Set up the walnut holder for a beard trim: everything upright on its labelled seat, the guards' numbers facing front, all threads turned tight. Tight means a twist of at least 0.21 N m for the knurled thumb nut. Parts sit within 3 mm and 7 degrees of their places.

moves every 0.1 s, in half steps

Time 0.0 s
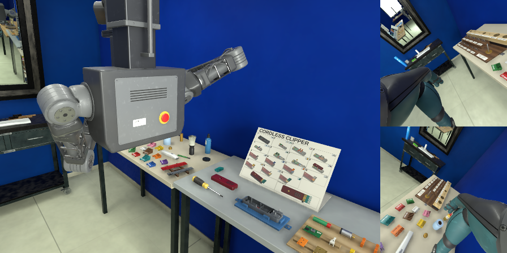C517 R474578623499600500431500572096t515488623i521606624m504606625r487607622e554502547 L375590551500600501569501428096t515512623i521394624m504394625r487393622e388608471

hold
L497506497498498500500e491500496
L494518493496492501500e475502487
L486538485494484501500e462506478
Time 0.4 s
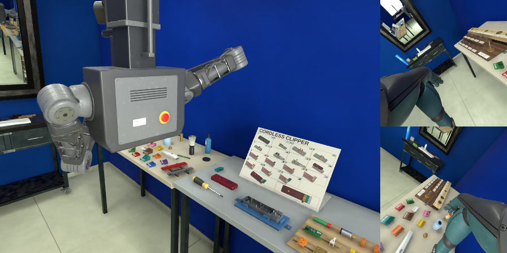C517 R474577623499600500431500572096t515488623i521606624m504606625r487607622e554502547 L375592550499600499572500431096t515512623i521394624m504394625r487393622e386608470

L478558476491476504500e478514468
L473572469487470505500e500520465
L474578469486470503500
L478568474488474503500
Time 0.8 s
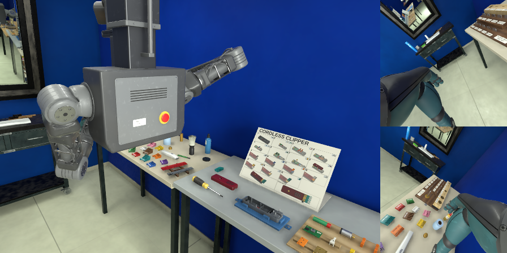C517 R474578623499600499431500572096t515488623i521606624m504606625r487607622e554502547 L369607544498599490585497447096t515512623i521394624m504394625r487393622e384611463

L483548481493482504500
L492528492495490503500
hold
hold
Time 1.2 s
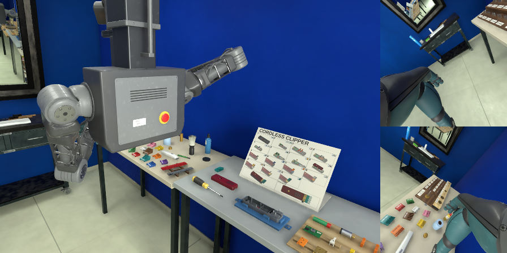C517 R474578623499600500431500572096t515488623i521606624m504606625r487607622e554502547 L368612542497599487588497453096t515512623i521394624m504394625r487393622e384613461

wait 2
R500498500 L500498500
R500492500e500490500 L500490500e500492500
R500478500e500476500 L500478500e502478500
R500462500e500464500 L500462500e500464500
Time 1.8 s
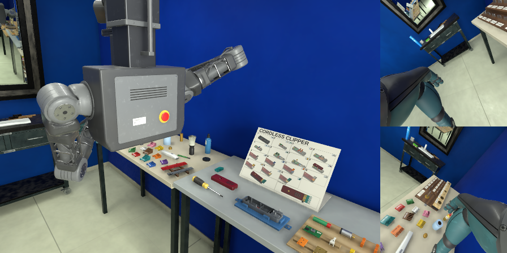C517 R474575623499600500431500572096t515488623i521606624m504606625r487607622e554500546 L368609542497599487588497452096t515512623i521394624m504394625r487393622e384611461

R500450500e502458498 L500452500e498456502
R500448500e502456498 L500448500e499454504
R500450500e502456498 L500450500e501454504
R500454500e500456500 L500454500e500456502
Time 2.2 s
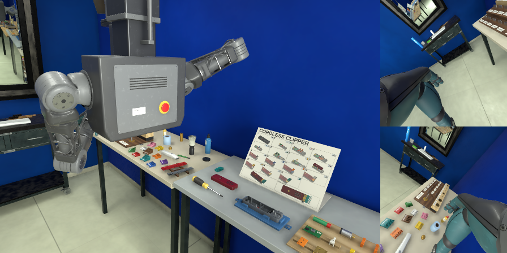C517 R474565623499600500431500572096t515488623i521606624m504606625r487607622e554491546 L368599542497599487588497452096t515512623i521394624m504394625r487393622e384601461

R500458500e500458500 L500458500e500456500
R500458500e500458500 L500456500e500456500
R500456500e500456500 L500456500e500456500
R500458500e498456500 L500458500e500456498
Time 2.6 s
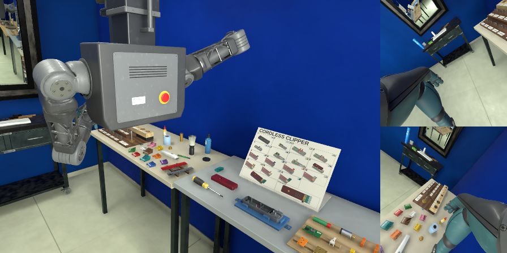C517 R474556623499600500431500572096t515488623i521606624m504606625r487607622e554482546 L368590542497599487588497452096t515512623i521394624m504394625r487393622e384592462

R500460500e498456502 L500460500e500458498
R500462500e498458502 L500462500e502458498
R500470500e499458504 L500470500e503460493
R500484500e499474504 L500484500e501476494
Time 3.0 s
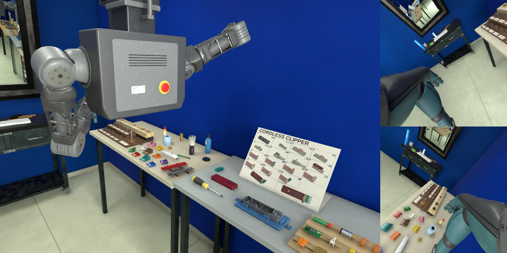C517 R474548623499600500431500572096t515488623i521606624m504606625r487607622e554473546 L368582542497599487588497452096t515512623i521394624m504394625r487393622e384584461

hold
hold
hold
hold
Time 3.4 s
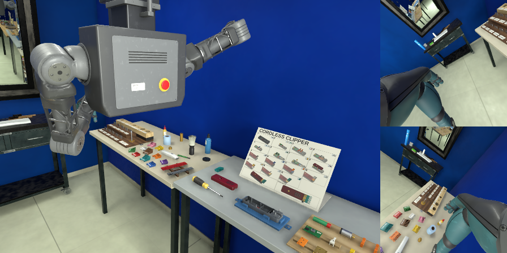C517 R474548623499600499431500572096t515488623i521606624m504606625r487607622e554472547 L368582542497599487588497452096t515512623i521394624m504394625r487393622e384583460

hold
R500500500 B500500497
B498500490
B497500481
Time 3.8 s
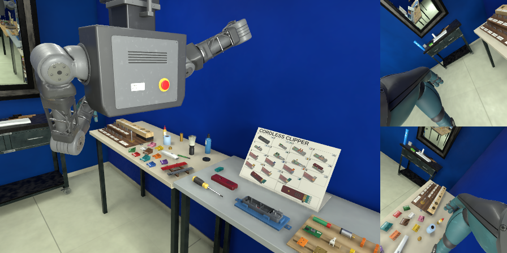C517 R477548622499600500432500574096t515488623i521606624m504606625r487607622e555472545 L369582544496599487587497451096t515512623i521394624m504394625r487393622e384583461

B496500472
B494500464
B493500455
B491499448
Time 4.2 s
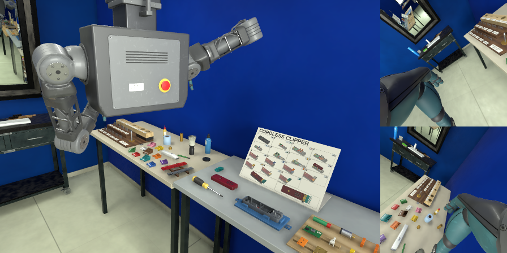C517 R497548616499600500441500581096t515488623i521606624m504606625r487607622e564472533 L380582550495599487581497441096t515512623i521394624m504394625r487393622e386583466

B490499441
B489498435
B488498429
B487497424
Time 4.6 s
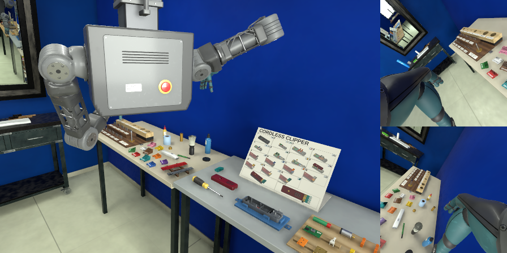C517 R529547602499600500457500590096t515488623i521606624m504606625r487607622e578472508 L402582559493599489568497427096t515512623i521394624m504394625r487393622e391583475

B487496421
B487495418
B486494415
B486493413
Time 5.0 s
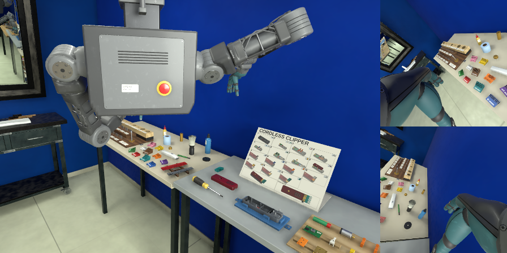C517 R565548576499600500480500598096t515488623i521606624m504606625r487607622e590472474 L432582565490599491549497413096t515512623i521394624m504394625r487393622e401583486

B486492413
B487491414
B488490416
L500500500500500498500 B489490419
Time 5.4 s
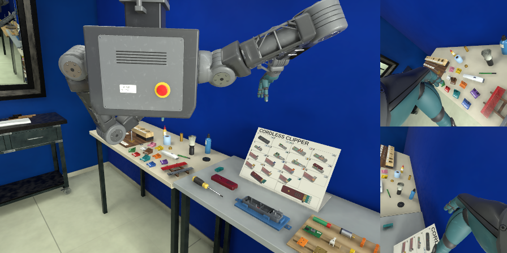C517 R596547542499600500505500600096t515488623i521606624m504606625r487607622e596472436 L464582564488599493526497404096t515512623i521394624m504394625r487393622e415583495

B490491422
B491491426
B493491430
B494491436
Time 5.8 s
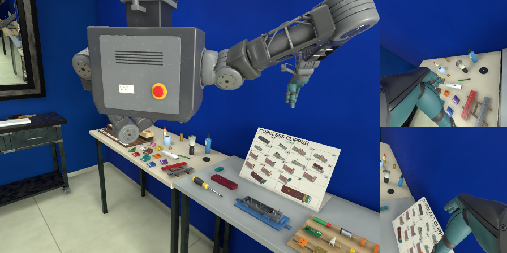C517 R616547508499600501526500597096t515488623i521606624m504606625r487607622e593472404 L492582558487599495505496400096t515512623i521394624m504394625r487393622e429583500

B495492443
B496493451
B497494458
B498495466
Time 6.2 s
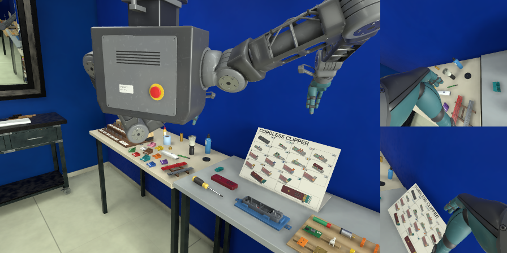C517 R625548485499600501539500592096t515488623i521606624m504606625r487607622e588472384 L509582551487599497491496400096t515512623i521394624m504394625r487393622e440583503

B498497474
B499498483
B500499492
hold
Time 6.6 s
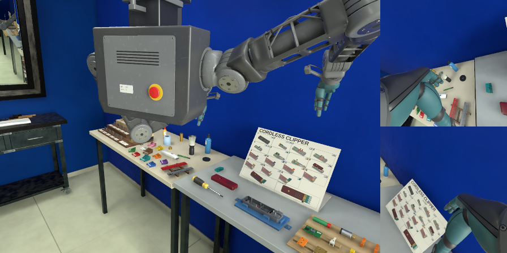C517 R628547478499600501543500590096t515488623i521606624m504606625r487607622e585472376 L515582549487599498487496401096t515512623i521394624m504394625r487393622e444583504

hold
hold
hold
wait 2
Li499500500m500504500
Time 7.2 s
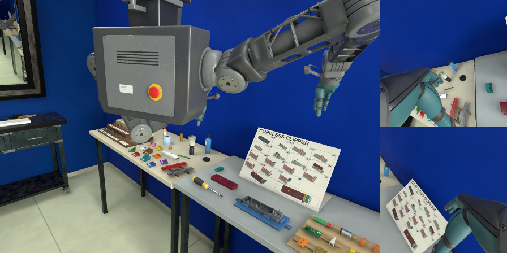C517 R628548478499600500543500590096t515488623i521606624m504606625r487607622e585472377 L514582549487599498487496401096t515512623i521394624m504394625r487393622e444583504

Li498500500m500524497r500516501
Li496500500m501550480r500544493
Li495500500m502553457r502561465
Lm502532458r503545448
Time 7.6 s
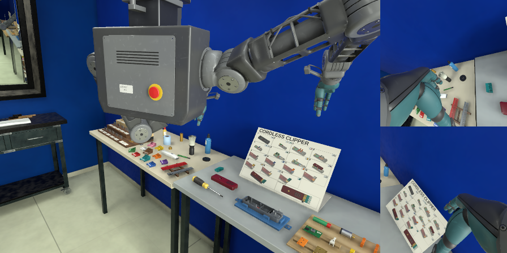C517 R628548478499600500543500590096t515488623i521606624m504606625r487607622e585472377 L514582549487599498487496401077t515512623i517394624m505446602r488442610e444583504

Lm501511476r502517459
Lm500502493r501503483
Lm500501495r500501494
Lt500497501i500503501r500500496
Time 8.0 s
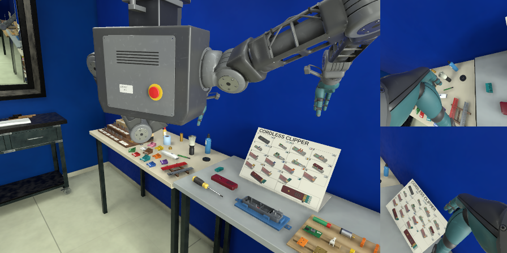C517 R628548478499600500543500590096t515488623i521606624m504606625r487607622e585472377 L514582549487599498487496401071t515512623i515396624m506456577r490460569e444583504

L496510501500496502500t500488501i500512501
L492524502501492504500t500489501i500512501
L483548506500486508500t500488500i500510499e482506502
L476568510500478510500t500489500i500510500e474506504
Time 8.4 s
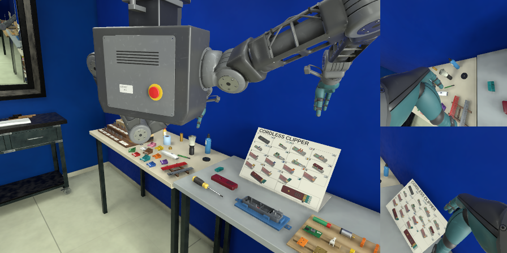C517 R628548478499600500543500590096t515488623i521606624m504606625r487607622e585472377 L513587549484599497493496400051t515499624i515410626m506457575r490460566e442583503

L469584515499472513500t500488500i500511500e477508497
L468590513499470513500t500488500i500512500e483508488
L468594513499472515500t500489500i500511500
L466594514501472514500t500491500i500505500e490506490
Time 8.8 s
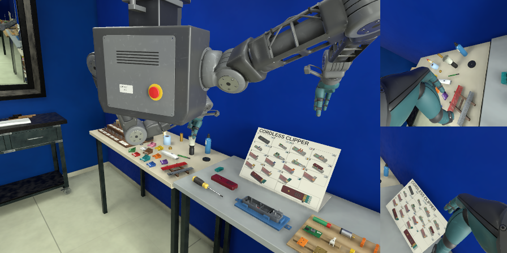C517 R628547478499600500543500590096t515488623i521606624m504606625r487607622e585472377 L506605552476597492513496401029t515485624i515425626m506457575r490460566e439585502

L468594513501472512500t500499500i500503500e491504496
L468594513501474512500t501488498i502516497m500500498r500500498e497502497
L470594511499474513500t500499500i500503500m500499500r500500499e498496511
L470594511499474513500t500499500i499497500e503494514
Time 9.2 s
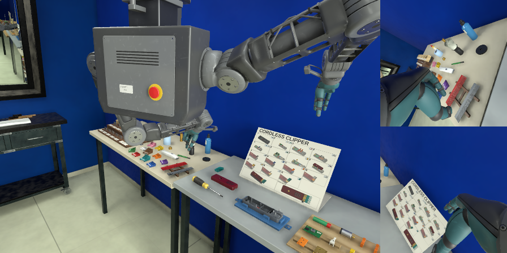C517 R628548478499600500543500590096t515488623i521606624m504606625r487607622e585472377 L499625555469594487533497406014t516476624i517435624m506457573r490460565e438585502

L469594515501474512500t499503501m500500501r500500501e510492516
L470594513500476510500e515490519
L472590511500478510500e516486525
L476580512500482508500e519482530
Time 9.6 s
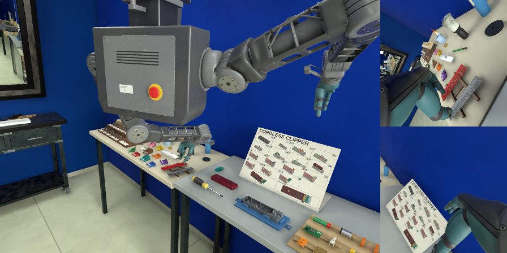C517 R628548478499600500543500590096t515488623i521606624m504606625r487607622e585472377 L493644557464591481549501413021t515479625i515428625m506456574r490460566e441583506

L485560507501488504500e516484525
L493538504500494500500e510490516
L496520501500498500500
hold
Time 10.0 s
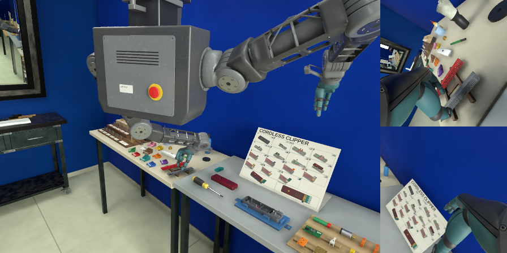C517 R628548478499600500543500590096t515488623i521606624m504606625r487607622e585472377 L490654558463590478554502416021t515479625i515428625m506456574r490460566e443580510

hold
hold
hold
L502502502
L505506505e507494511
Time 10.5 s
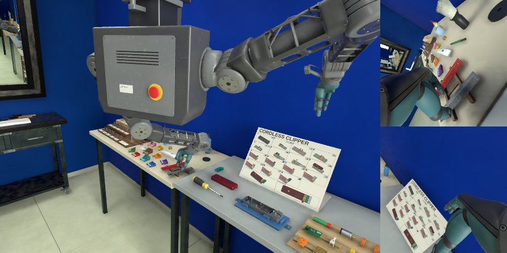C517 R628548478499600500543500590096t515488623i521606624m504606625r487607622e585472377 L491654558463590479554502416021t515479625i515428625m506456574r490460566e444580510

L508510508e510490516
L505516511500500498500e512488516
L504524507e515486513
L503530503e517486512
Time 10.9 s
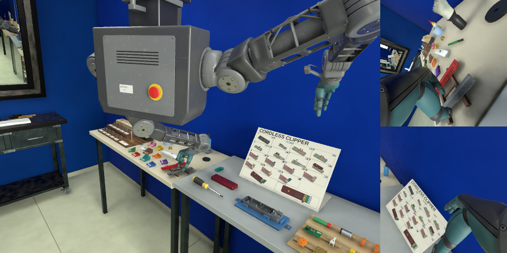C517 R628547478499600500543500590096t515488623i521606624m504606625r487607622e585472377 L492657560464591478554501416021t515479625i515428625m506457574r490460566e446578513

L500526502e517490511
L498520500e512492506
L500510500e507496503
hold
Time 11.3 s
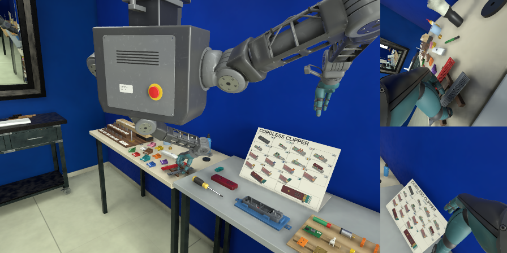C517 R628547478499600500543500590096t515488623i521606624m504606625r487607622e585472377 L492662560464591478554501416021t515479625i515428625m506457574r490460566e449576514

hold
hold
Lt500492499i500505500
Li500511500
Lt500494500
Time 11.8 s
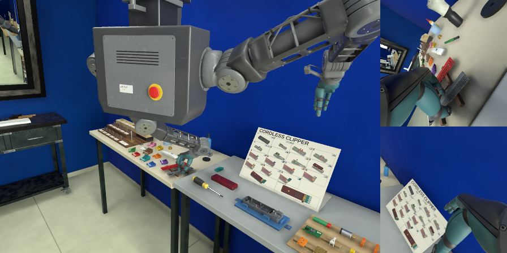C517 R628548478499600500543500590096t515488623i521606624m504606625r487607622e585472377 L492662560464591478554501416013t515473624i515433625m506457574r490460566e449576514

Lt500497500i500505500
Li500502499
Lt501492498i501506498m500500497r500500497
Le499498506
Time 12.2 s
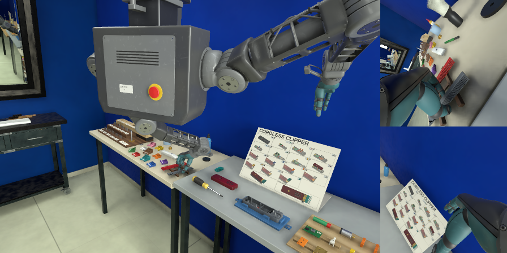C517 R628548478499600500543500590096t515488623i521606624m504606625r487607622e585472377 L492662560464591478554501416011t515472624i515435625m506456573r490460564e449576514

Lt501491498i501508498m500500497r500500497
Lm500500497r500500497
Lm500500497e500494510
Lm500500497r500500497
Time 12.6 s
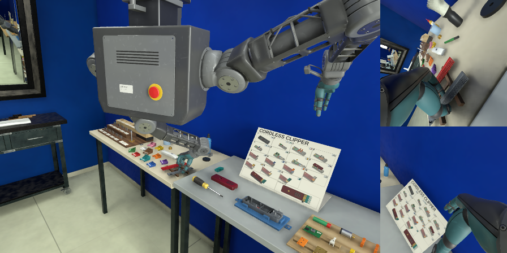C517 R628547478499600500543500590096t515488623i521606624m504606625r487607622e585472377 L492661560464591479554501416011t515472624i515435625m506456569r490460561e449575516

L498498502
Lm500500497r500499497e498498509
L500492500
L498480502500498500500m500500497
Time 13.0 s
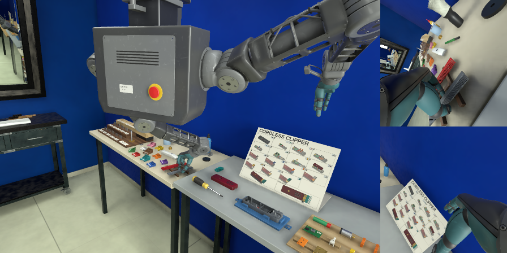C517 R628548478499600500543500590096t515488623i521606624m504606625r487607622e585472377 L492660560464591478554501416011t515472624i515435625m506456566r490459558e448575517

L484468502499496496500m500499498r500499499
L466458502497494488500
L436454506496490480500
L414454509492486473500
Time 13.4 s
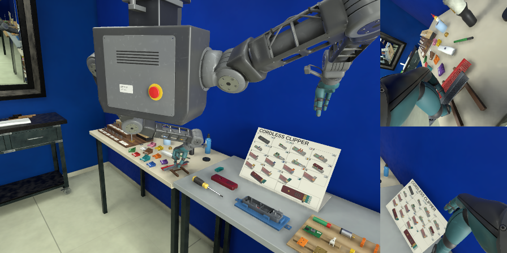C517 R628547478499600501543500590096t515488623i521606624m504606625r487607622e585472377 L484652561475594475558494419011t515472624i515435625m506455564r490458557e432578520

L400454511491484469500e345504505
L396454511490484467500e347492496
L396456511490484465500e355482486
L395458509490482465500e361472476
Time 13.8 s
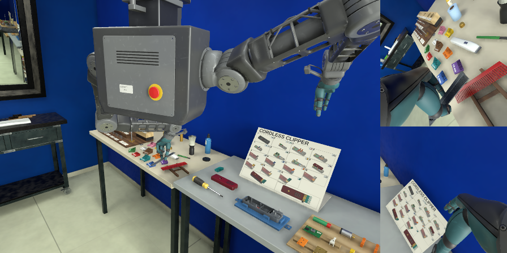C517 R628547478499600501543500590096t515488623i521606624m504606625r487607622e585472377 L463642563501595467563474427011t515472624i515435625m506455564r490458557e401577520

L395458509492482465500
L396458511492482465500
L396458511490484465500
L396458511490484467500e393442455
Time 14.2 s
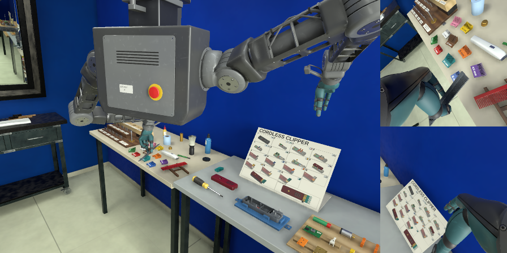C517 R628548478499600501543500590096t515488623i521606624m504606625r487607622e585472377 L442633565528589463562454437011t515472624i515435625m506455564r490458557e374568513

L395458509492482467500e403436450
L397460507492482465500
L398458511492484465500
L398458513490484465500
